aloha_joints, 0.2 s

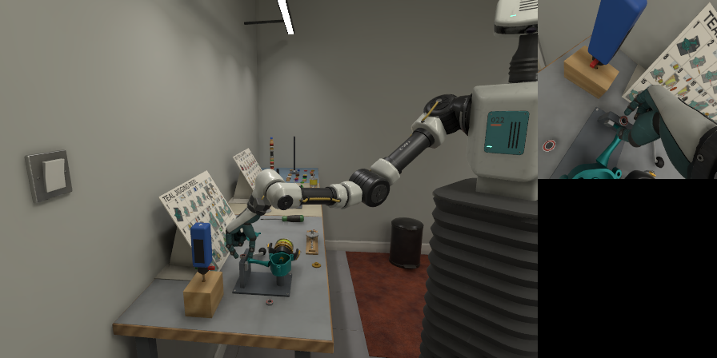R joints 44 17 54 -5 -73 36, 610 -443 897, -7 8 -99, 71 -70 -11, 14, tips 15 26 125, 15 67 125, 6 43 75, -10 40 66, -22 39 60. Torso joints 390. Base. Camera 1040 279 1300, -58 -79 -21, -80 60 -2
[0.765, 0.294, 0.951, -0.093, -1.270, 0.633, 0.15, 0.015, 0.026, 0.125, 0.015, 0.067, 0.125, 0.006, 0.043, 0.075, -0.010, 0.040, 0.066, -0.022, 0.039, 0.060, 0.390, 0.000, 0.000, 0.000]

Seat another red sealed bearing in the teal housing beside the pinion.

[0.765, 0.294, 0.951, -0.093, -1.271, 0.632, 0.06, 0.015, 0.033, 0.124, 0.015, 0.063, 0.125, 0.006, 0.043, 0.075, -0.010, 0.040, 0.066, -0.021, 0.039, 0.059, 0.390, 0.000, 0.000, 0.000]
